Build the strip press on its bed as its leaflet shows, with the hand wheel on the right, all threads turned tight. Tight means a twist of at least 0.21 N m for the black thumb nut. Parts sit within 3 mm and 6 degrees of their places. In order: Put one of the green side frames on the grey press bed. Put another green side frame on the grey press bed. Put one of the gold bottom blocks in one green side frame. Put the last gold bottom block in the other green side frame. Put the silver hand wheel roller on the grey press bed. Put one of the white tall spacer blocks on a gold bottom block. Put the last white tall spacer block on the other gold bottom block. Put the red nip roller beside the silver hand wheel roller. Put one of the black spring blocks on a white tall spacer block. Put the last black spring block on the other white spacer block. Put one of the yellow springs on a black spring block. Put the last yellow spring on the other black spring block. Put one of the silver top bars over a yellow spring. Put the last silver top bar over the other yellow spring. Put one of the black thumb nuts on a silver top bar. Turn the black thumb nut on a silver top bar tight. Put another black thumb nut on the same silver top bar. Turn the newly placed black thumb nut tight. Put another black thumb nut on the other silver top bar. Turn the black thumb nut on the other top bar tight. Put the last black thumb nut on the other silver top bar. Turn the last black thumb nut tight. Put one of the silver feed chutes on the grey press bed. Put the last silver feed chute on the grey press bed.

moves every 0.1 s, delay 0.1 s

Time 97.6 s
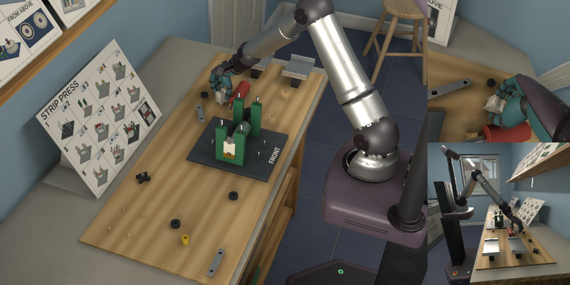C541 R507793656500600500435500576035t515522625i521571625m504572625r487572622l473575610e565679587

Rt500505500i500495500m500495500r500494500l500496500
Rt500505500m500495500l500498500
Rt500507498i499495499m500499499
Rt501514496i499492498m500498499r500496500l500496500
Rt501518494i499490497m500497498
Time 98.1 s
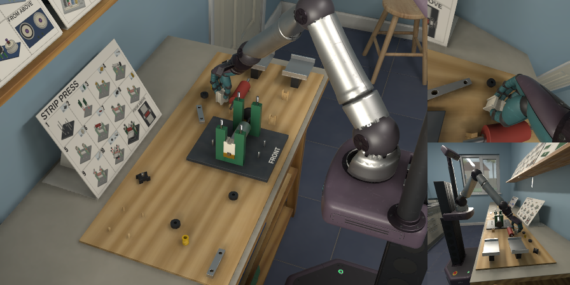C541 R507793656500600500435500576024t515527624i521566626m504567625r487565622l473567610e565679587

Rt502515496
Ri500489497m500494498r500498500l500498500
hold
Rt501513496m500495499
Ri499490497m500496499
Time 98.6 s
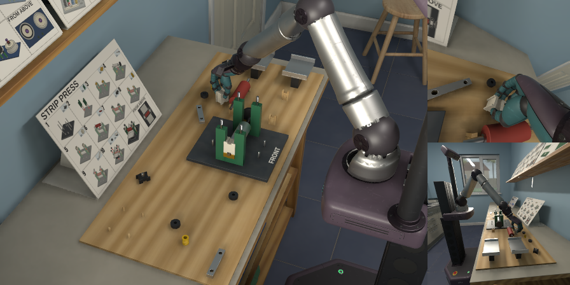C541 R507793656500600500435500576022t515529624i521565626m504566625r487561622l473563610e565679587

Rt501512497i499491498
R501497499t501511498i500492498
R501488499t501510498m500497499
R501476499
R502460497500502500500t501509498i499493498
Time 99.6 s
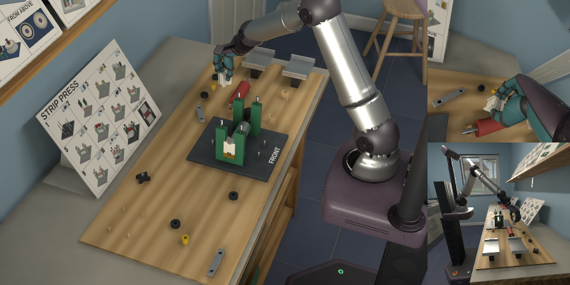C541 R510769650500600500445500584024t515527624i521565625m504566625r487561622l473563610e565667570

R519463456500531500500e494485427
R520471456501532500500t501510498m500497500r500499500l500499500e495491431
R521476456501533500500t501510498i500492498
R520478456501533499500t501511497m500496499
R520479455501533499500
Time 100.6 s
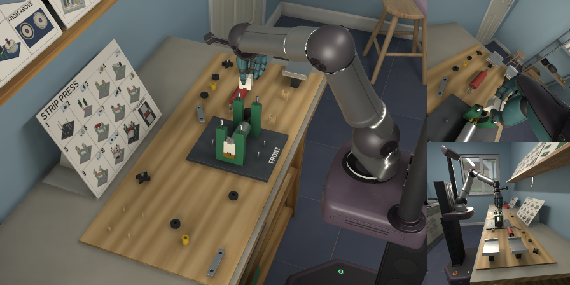C541 R525748614500600502533498594023t515527624i521565625m504566625r487560622l473562610e563662518

R504528495
R502527499
R502517500
Rt501508498
R502502500t501507499
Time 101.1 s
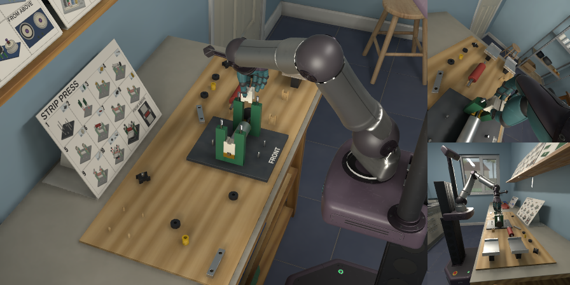C541 R526758611501600502538497592023t515527624i521565626m504566625r487560622l473562610e557667515

hold
hold
Ri499495499m500498500
Rt501506499
R501499502i500496499m500499500
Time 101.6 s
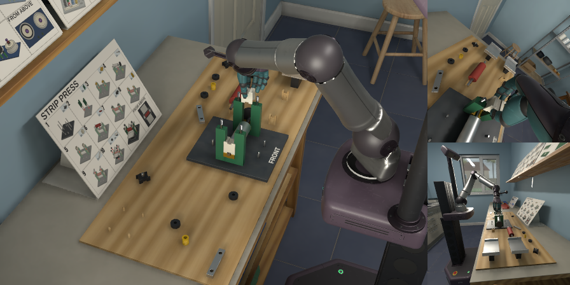C541 R526758611501600502538497592023t515527625i521565626m504566625r487560622l473562610e557667515

Rt501504499
Ri500497499
Rt501503499
R502500500
Rt500504499
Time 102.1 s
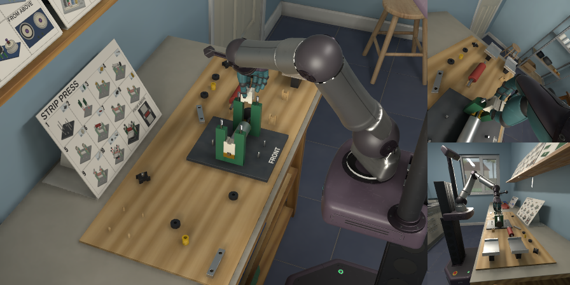C541 R526758612501600502538497592024t515526624i521565626m504566625r487560622l473562610e557667515

Rt500507499i500496499
R502500501499501501500t500508499i500495499
R503501501499502501500m500498499
hold
Rt501505499i500496499m500499500
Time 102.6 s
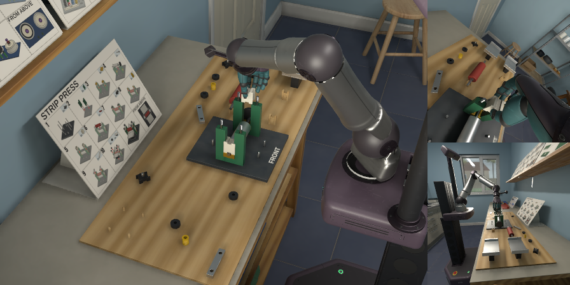C541 R526758612500600502540498592024t515527625i521565626m504566625r487560622l473562610e557667516

Rt501504499
Rt501503499i500497499
hold
Rt500503499i499498499
R500502501t500504499i499497499
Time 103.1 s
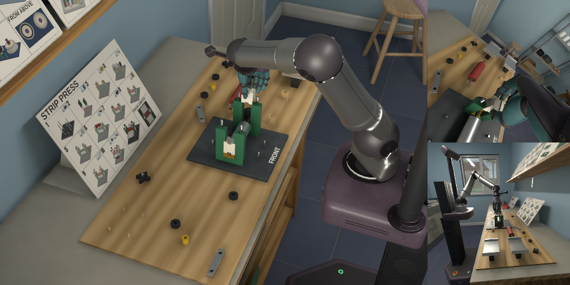C541 R527758612500600502540499592024t515526624i521565626m504566626r487560622l473562610e557667516

R500504501499501499500t501506499
R500506501t501509498i500495499m500498499
R501506501
Ri500494499r500499500
R502502500
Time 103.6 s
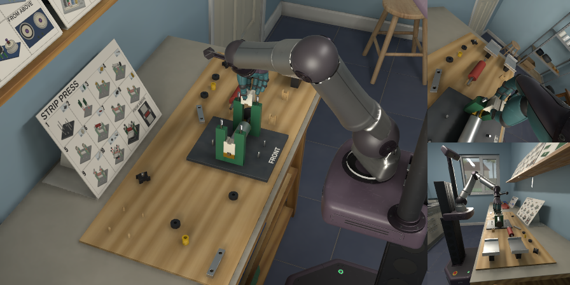C541 R526760612501600501541499591023t515527624i521565626m504566625r487560622l473562610e555668516

hold
R501500500
Rt500507499
R501501501t500506499i500495498
R501506501
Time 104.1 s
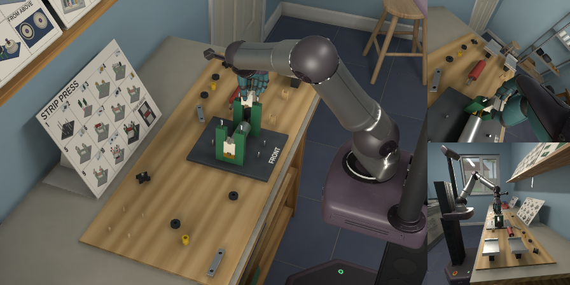C541 R526761612501600501541499591023t515527624i521565626m504566625r487559622l473562610e555668516

R501513500t501506499i500496499
R501518500501500501500
R502521500t501507498
R502521500t501507499
R502521500t501506499
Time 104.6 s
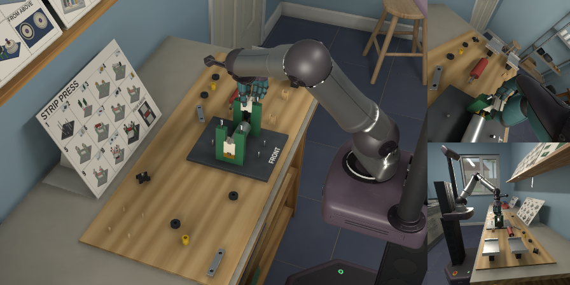C541 R526767612501600502541498591024t515527624i521565626m504566625r487559622l473562610e551670516

R501522499r501498499
R501521500501499500500m500499500
R501519500t500505499
R501517500i500497499r500499499
R501514500t500504499
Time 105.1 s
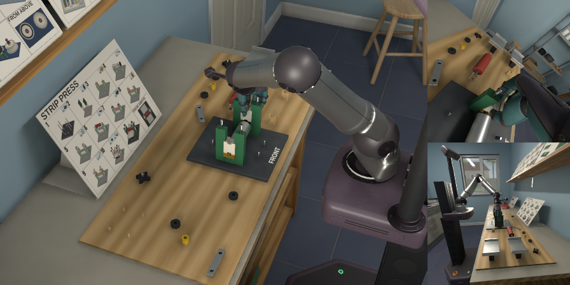C541 R526776612501600502540497592024t515527625i521565626m504566626r488560622l473562610e546675517

R501510500
R501506500r500499500
Rt501505499
Rt501507499i499496499
hold
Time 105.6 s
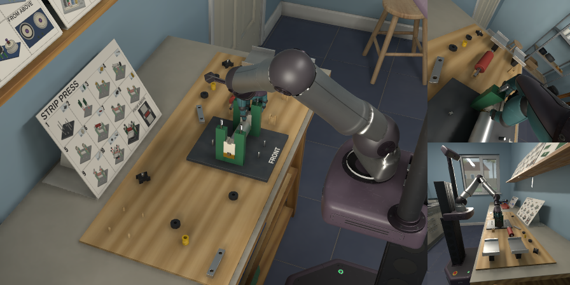C541 R526780612501600503540497592024t515527624i521565626m504566626r488561622l473562610e544677517

Ri500495499m500498499r500498499
Rt500505499i500496499m500499499
Rt500502500i500499500m500499500r500499500
Rt500499500i500501500m500501500r500501500l500501500
Rt500497500i500503500m500503500r500504500l500504500
Rt500495500i500505500m500506500r500505500l500506500
Rt500495500i500506500r500510500l500511500
Rt500498499i500504499
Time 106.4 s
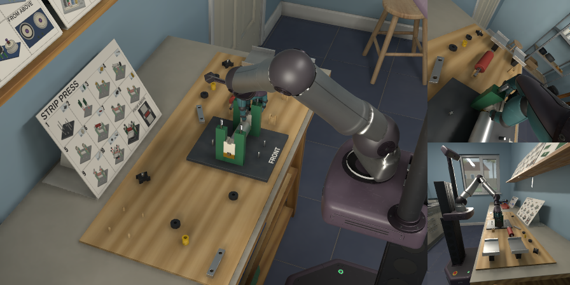C541 R526780612501600503540497592031t515523625i521569626m504569625r487565622l473567610e544677517

Ri500503500
Rt500501500i500502500
Rm500503500
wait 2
R501489501m500503501
R501478501
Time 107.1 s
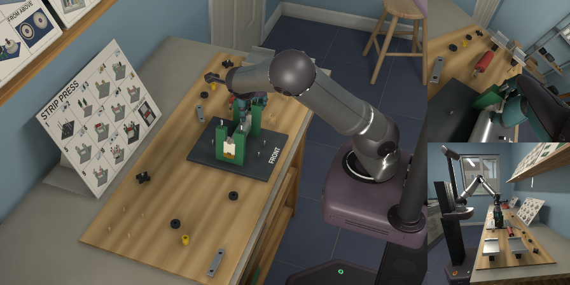C541 R526780612501600503540497592034t515522625i521571625m504571625r487572622l473574610e544677517

R501464501
R501456501500499501500t500494500i500506500m500505500r500506500l499506500
R501451506500494501500t500488500i500511500m500510500r500512500l500510500
R500450513499486500500
R499462521499478500500l500506499
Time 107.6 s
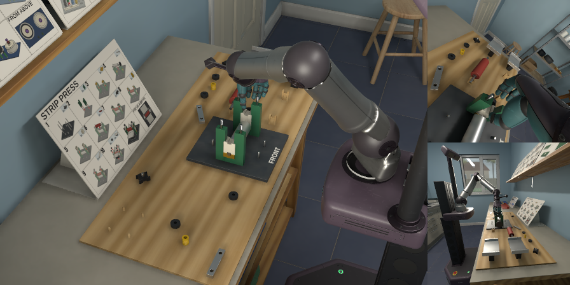C541 R526765612500600503538497592046t515517625i521578625m504578626r487578622l473579610e552670516

R499477527499473500500
R499493529500470500500
R499502530500469500500l500501500
R499508529500468500500
R499511529500468501500
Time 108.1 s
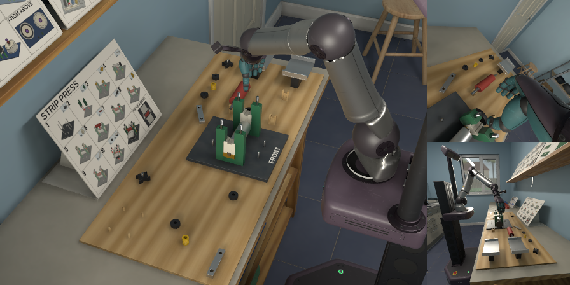C541 R525756623500600501501499600058t515511625i521583625m504583626r487584622l473586609e565660528

R499512527500470501500e520493549
R499511526500473501500e519496548
R499511524500474501500e520499548
R499511523500475501500e523501550
R499511524500474501500e526504551
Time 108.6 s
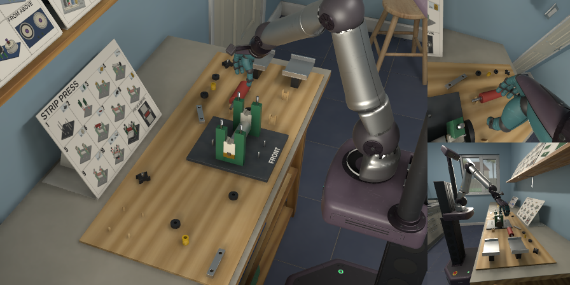C541 R524761635500600500455500589058t515510625i521583625m504583626r487584622l473586609e575657553

R499512525500473500500
R498514527499471500500
R497516528499469501500
R497519528499469501500
R498527526499471502500
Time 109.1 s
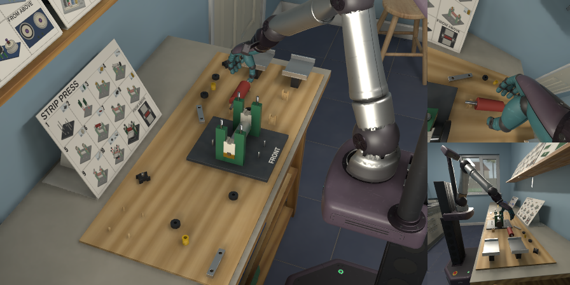C541 R523767647501600500422501562058t515510625i521583625m504583626r487584622l473586609e587663577

R499535523500475501500
R500536515500483501500
R500530507500491501500
R500518501
hold
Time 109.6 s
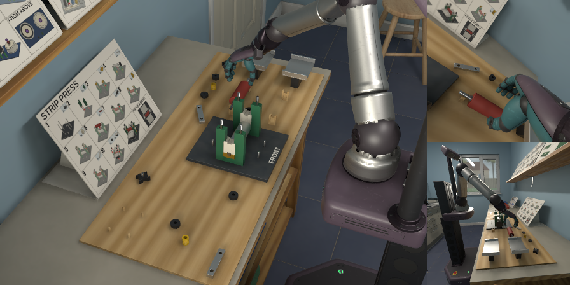C541 R523780655500600500408501538058t515510625i521583625m504583626r487584622l473586609e592673593

hold
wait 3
R500499498
hold
R500499498
hold
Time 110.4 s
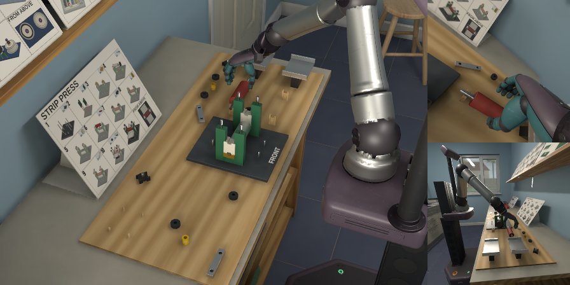C541 R523782655500600500407500538058t515510625i521583625m504583626r487584622l473586609e593674595

hold
R500507498
R500515498
R501523498
R501525498
R501524499
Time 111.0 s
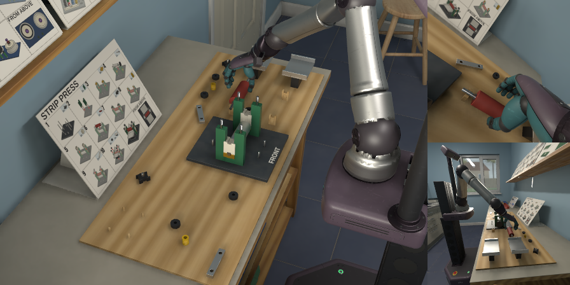C541 R522786654500600500407500538058t515510625i521583625m504583626r487584622l473586609e593677597

R500521499
R501513499
hold
R501501499
Rt500506500i500494500m500494500r500494500l500493500
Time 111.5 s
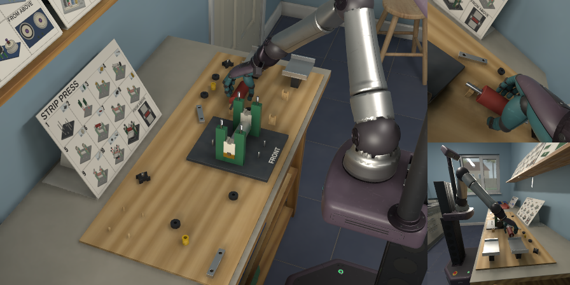C541 R522794654500600500407500538058t515510625i521583625m504583626r487584622l473586609e593681601

Rt500512500i500488500m500488500r500488500l500487500
Ri500488500m500488500r500488500l500488500
Rt500511500i500489500m500489500r500489500l500490500
Rt500503500i500495500r500495500l500495500
Rt500504499m500498499r500499500l500495500
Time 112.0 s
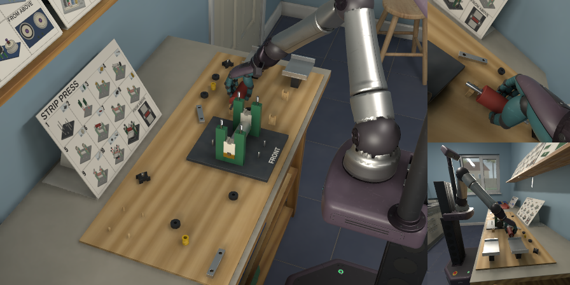C541 R522794654500600500407500538035t515521625i521571626m504571626r487572622l473572609e593681601

Rt502518496i500492498m500496498r500497499
Rt503529491i499486496m500493497r501496499l500499500
Rt503529490r501495499l500498500
Rt503529490i499484495m501490497
R501498499500500500500t502527491
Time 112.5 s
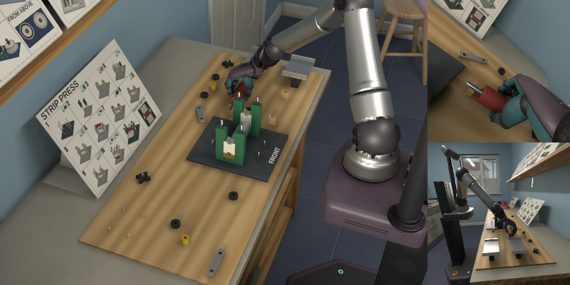C541 R522795654500600500407500537031t515523624i521569625m504570625r488571622l473570609e593681602

Rt502526492i500485496
Rt502525492m500491497
Rt501524494i500487497m500492498r500496499
R500497499t501522494i499488497m500493498
R500490499t501521495
R501479499t501520495i499489497r500497499
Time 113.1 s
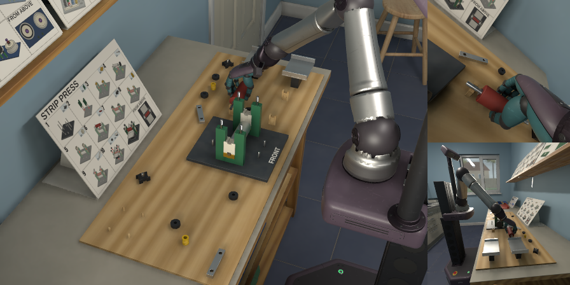C541 R522794654500600499407500537031t515523624i521569626m504569626r488570622l473569609e593681601

R501465499t501519495l501498500
R501453498m500494498
R500443497e495470467
R500437495t499521495
R499436487i500488497m500493498
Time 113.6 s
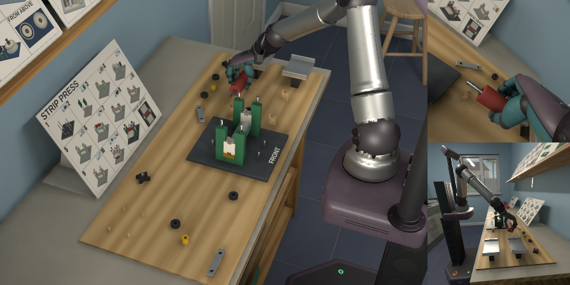C541 R523780654500600500407500537031t516523624i521569625m504569626r487570622l473568609e593673594

R499439477501500500500t499522494
R499447463
R498457452501499499500t499521494
R498470443
R497480438501499499500
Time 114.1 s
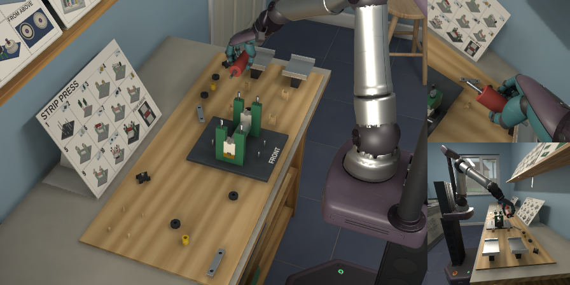C541 R522756643500600501407500537031t516523624i521569625m504569626r487570622l473568609e594660574

R498487435
R497490434
R498491434501500499500
R498492435
R498496438t499520495i499489497m501494498
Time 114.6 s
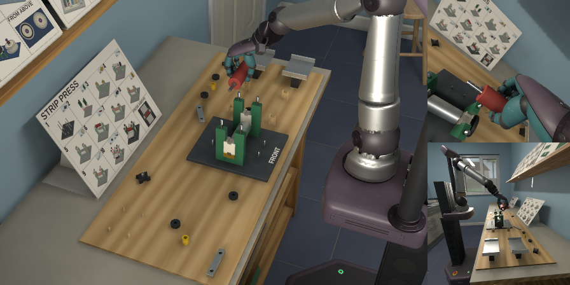C541 R520750616501600502407500537031t516523624i521569625m504568626r487570622l473568609e598652553

R498503444
R499514458500499500500
R500524473
R500531487
R500534495500500500500t498521494
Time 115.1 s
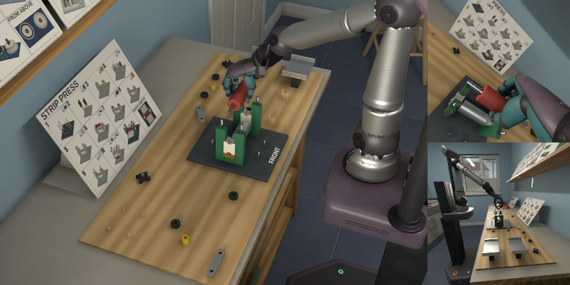C541 R519753594501600503407500536031t516523624i521569625m504568626r487570622l473568609e601650540

R501532499
R502526500
R502516500
hold
hold
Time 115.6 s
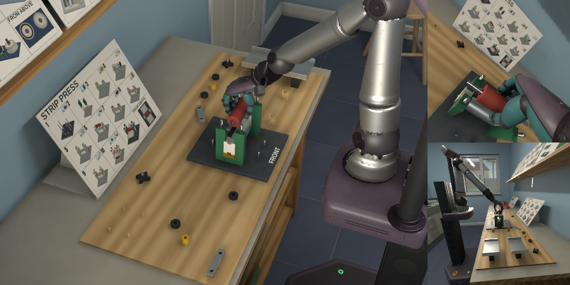C541 R519766593501600503407500536031t515523624i521569625m504569626r487570622l473568609e597652550

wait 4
R501499501
hold
hold
hold
R501505500
R501511500500499500500
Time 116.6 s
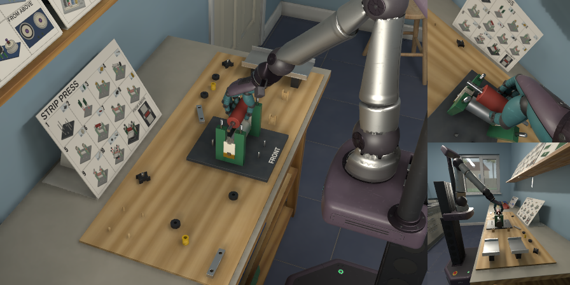C541 R519767593501600503407500536031t515523624i521569625m504569626r487570622l473568609e597652551

R502517500
R502519500
R501519500
R501518500
R501514500
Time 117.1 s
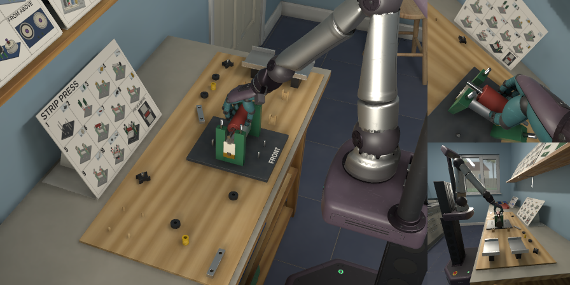C541 R519774593501600503407500536031t515523624i521569625m504569626r487570622l473568609e595655561

R501511500
R501508499
R501507500
hold
R501501500
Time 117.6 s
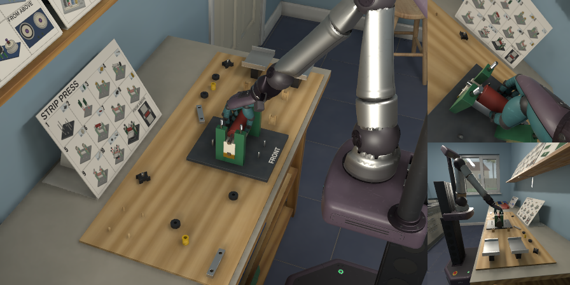C541 R519779593501600503406500535031t515523624i521569625m504569626r487570622l473568609e595656566

hold
R501499499i501489497l499499499
hold
hold
hold
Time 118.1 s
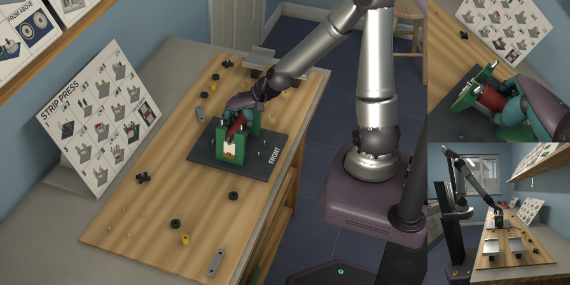C541 R519779593501600503407500535031t515523624i522568625m504568626r487570622l472568609e595657567

Rt499515497i499493499m500495499r500498500
Rt500504500i500498500m500499500r500499500l500499500
R501500500t500499500i500501500m500501500r500501500l500501500
R501500500t500497500i500503500m500503500r500503500l500504500
Rt500495500i500506500m500507500r500506500l500506500
Rt500490500i500511500m500511500r500510500l500512500
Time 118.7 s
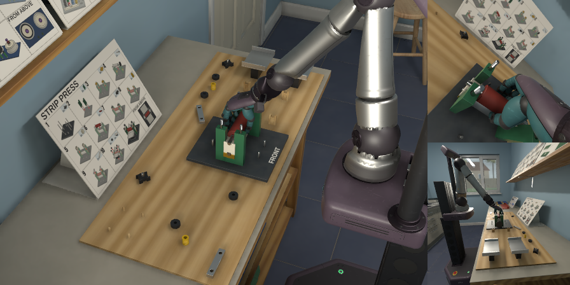C541 R519780593501600503407500535035t515520625i522570626m504570626r487571622l472569609e595657567

Rt500493500i500509500l501509500
Rt500497500i499505500
Rl500503500
hold
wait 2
R501488500
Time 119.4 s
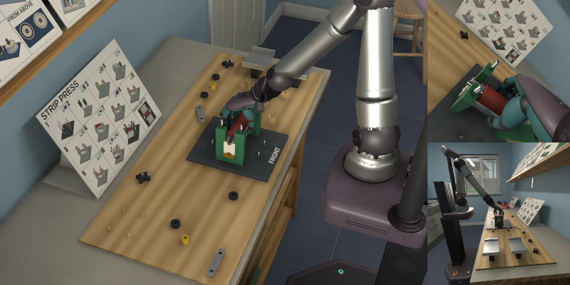C541 R519780593501600503407500535053t515513625i521580626m504581626r487581622l473582609e595657567

R501475500t500506500i500495500m500494500r500495500l500495500
R500459499
R499450498t500504499i500498499m500498499r500495500
R492442496500502500500t501513498i500493499m500496499
R485441492499505500500t500503499i500497499m500498499
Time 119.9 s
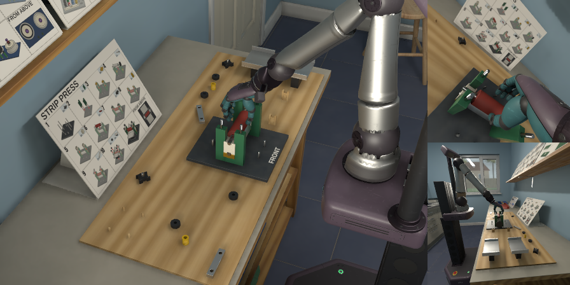C541 R519766593501600503406500535043t515519624i521576625m504576625r487576622l473578609e597651548

R473456487499509500500t500508499i500494500m500496500
R463475483499512500500t499494501i500502500m500501500
R455493480500513500500i500503501
R451506479500514501500
R450515477500515501500
